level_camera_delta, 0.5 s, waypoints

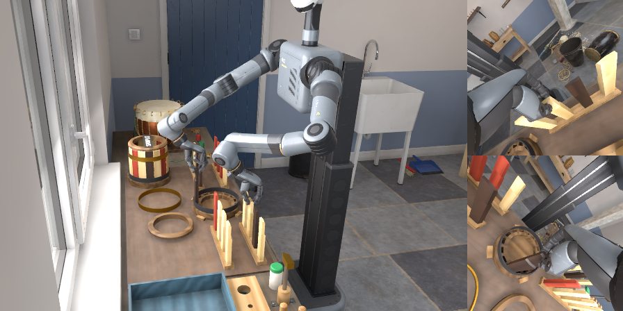R -132 775 1636, 9 97 -21, 95 -2 30, 5, tips 17 37 123, 25 59 125, 6 59 124, -14 43 56. L 92 800 1420, 0 100 1, -97 0 -23, 5, tips 17 -36 123, 24 -58 124, 6 -57 124, -13 -40 64. Base. Camera 980, 1 40 92, 100 -3 0

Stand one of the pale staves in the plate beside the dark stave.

R501514500500500500495t506533483i498479491m500482491r500500500 L500500500500500500495t505466482i498519492m500517491r500499494 B500500500
